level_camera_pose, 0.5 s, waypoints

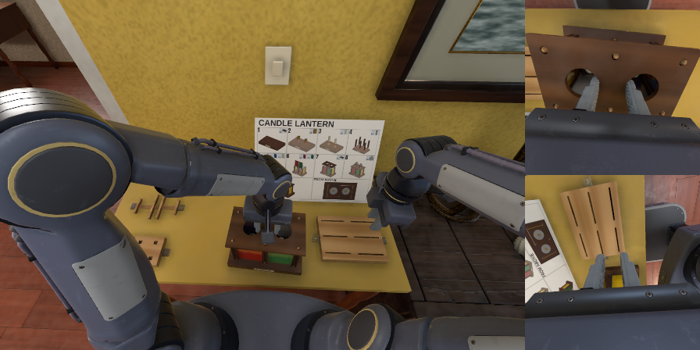R 271 500 259, 0 100 0, -12 0 -99, 22. L 13 569 271, 0 100 0, -99 0 12, 38. Base. Camera 1528, 0 78 62, 100 0 0
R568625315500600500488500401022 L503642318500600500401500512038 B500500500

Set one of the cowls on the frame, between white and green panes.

L503643318500600500401500512050
